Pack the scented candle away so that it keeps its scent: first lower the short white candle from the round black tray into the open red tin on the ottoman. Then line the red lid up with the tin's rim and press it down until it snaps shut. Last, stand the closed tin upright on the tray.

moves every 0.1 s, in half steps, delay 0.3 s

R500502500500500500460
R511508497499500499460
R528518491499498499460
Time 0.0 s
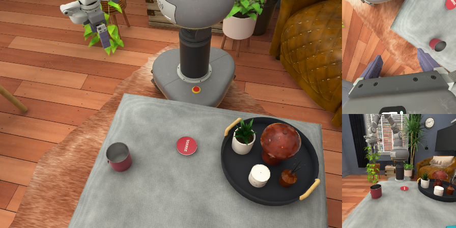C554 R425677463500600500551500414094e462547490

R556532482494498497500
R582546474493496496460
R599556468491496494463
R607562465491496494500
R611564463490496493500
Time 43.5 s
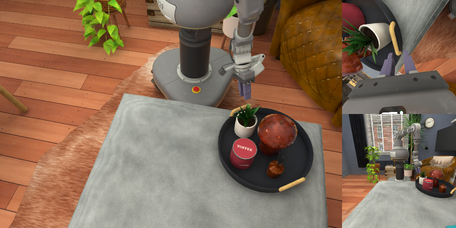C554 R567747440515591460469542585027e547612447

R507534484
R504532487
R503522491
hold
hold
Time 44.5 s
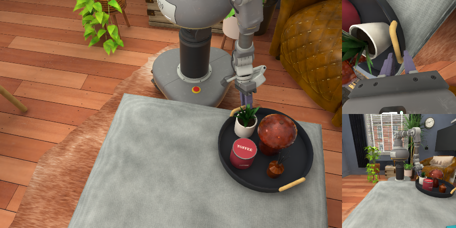C554 R569757435515591460469542585027e548621448

hold
hold
R497502497501502499500
R490502487500496497500
R480502475500490497500
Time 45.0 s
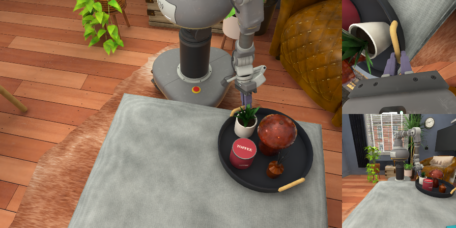C554 R569757435515591461467542584014e548621448

R468502461499484499500
R466502452499480499500e438496478
R464502448499476499500
R464502448497476500500
R465502447497476500500
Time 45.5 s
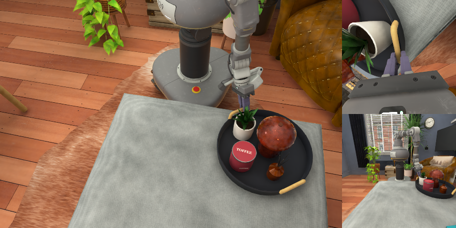C554 R566757431518591463461541582014e545621446

R465502447496476499500
R468502449496478499500
R473502456494482500500
R483502469494488500500
hold
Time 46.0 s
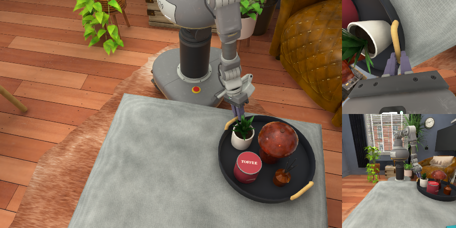C554 R558757419526591469445541573014e528621441

hold
hold
R499502496497500500514
hold
hold
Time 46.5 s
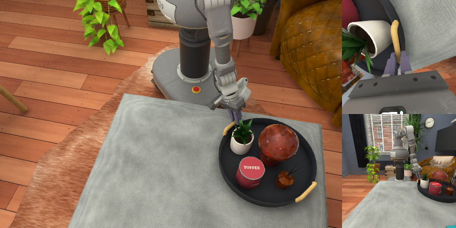C554 R556757416527591470441541570014e524621441

hold
hold
R500502500497500500500
R501498501
R496484507
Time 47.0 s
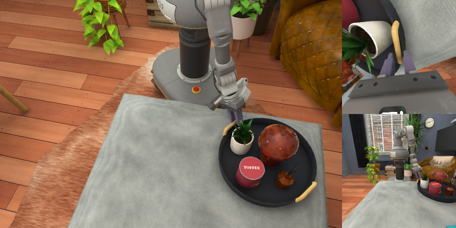C554 R556757415527591469441541570028e524621441

R490466516
R481446529
R475434540
R472422548
R474418550e483412503
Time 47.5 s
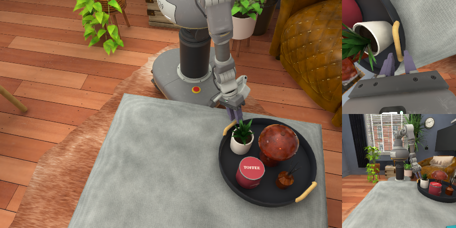C554 R554752418527591468441542569028e524616440

R479428544e482422504
R486446531
R493470518
R497488509
hold
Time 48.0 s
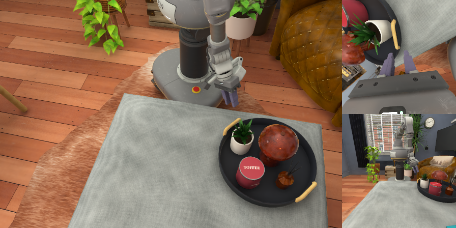C554 R549736427527591468441542569028e521602441

hold
hold
R500502500500500500540
R500502500500500500540
R500502500500500500540
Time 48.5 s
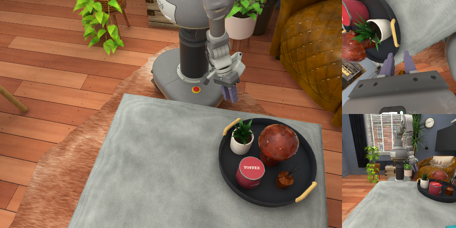C554 R549734428527591468441542569028e520598441

R500502500500500500540
R500502500500500500540
R500502500500500500540
R500502500500500500526
hold
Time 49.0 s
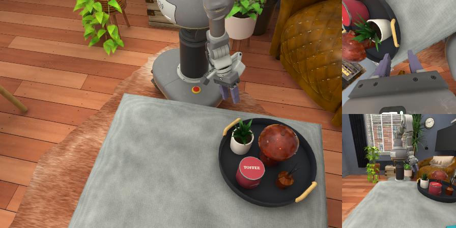C554 R549734428527591468441542569058e520598441

hold
hold
hold
hold
hold
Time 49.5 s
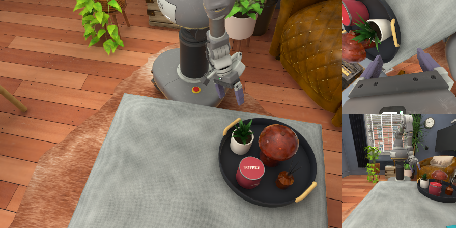C554 R549734428527591468441542569094e520598441

hold
hold
hold
hold
hold
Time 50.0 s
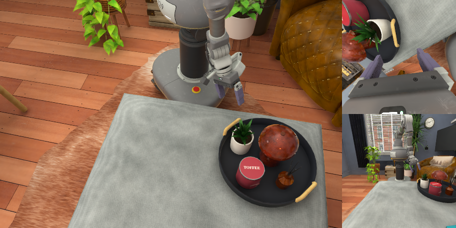C554 R549734428527591468441542569094e520598441

hold
hold
hold
hold
hold
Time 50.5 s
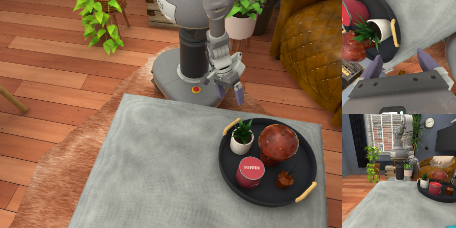C554 R549734428527591468441542569094e520598441

hold
hold
hold
hold
hold
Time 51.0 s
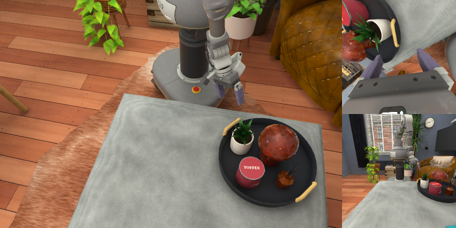C554 R549734428527591468441542569094e520598441

done
